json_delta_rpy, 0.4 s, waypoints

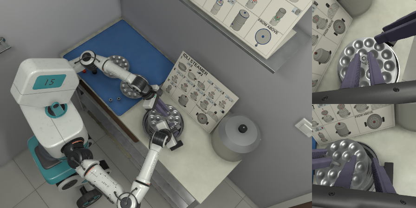R 536 -334 1016, 60 23 -77, -8 -94 -34, 38. L 543 -241 1043, 36 -45 -82, -79 -62 0, 18. Base. Camera 55 -707 2394, 31 35 -88, 82 -57 6

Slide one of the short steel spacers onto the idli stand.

{"right": {"position": {"x": -0.1, "y": 0.0, "z": -0.2}}, "left": {"position": {"x": -0.2, "y": 0.2, "z": -39.3}, "grip": 0.00}, "base": {"forward": 0.2, "left": 0.0, "turn_left": 0.0}}
